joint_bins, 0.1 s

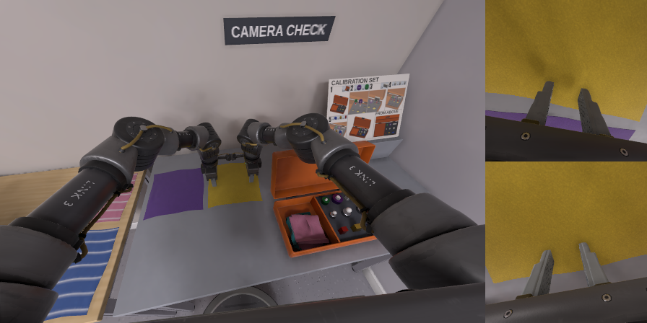R joints 85 -4 -125 46 -61 19 54, 633 -91 24, 0 0 -100, 100 5 0, 36. L joints 87 -3 -127 52 -57 20 65, 623 89 24, 0 0 -100, -100 -5 0, 35. Torso joints 814. Base. Head -5 46. Camera 131 -8 661, 69 -6 -72, -9 -100 0

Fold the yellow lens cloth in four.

127 128 127 126 128 129 127 85 128 128 128 127 128 128 128 81 128 128 128 128 128 128
